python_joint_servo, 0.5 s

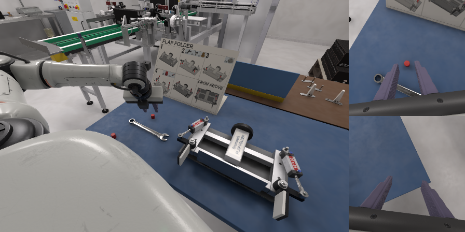R joints 85 80 -74 127 -101 85 63, 436 -349 143, 38 -3 -92, -28 -96 -8, 70. L joints 89 96 -96 130 -125 81 84, 387 491 76, 35 36 -86, 71 -70 0, 38. Torso joints 356. Base. Camera 127 61 482, 50 54 -67, 73 -68 0
right.servo_j([1.489, 1.401, -1.292, 2.213, -1.767, 1.489, 1.104])
right.gripper.move(0.070)
left.servo_j([1.556, 1.671, -1.677, 2.273, -2.177, 1.405, 1.472])
left.gripper.move(0.038)
torso.move(0.356)
base.move(0.000, 0.000, 0.000)

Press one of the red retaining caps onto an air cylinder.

left.servo_j([1.505, 1.652, -1.716, 2.223, -2.232, 1.326, 1.490])
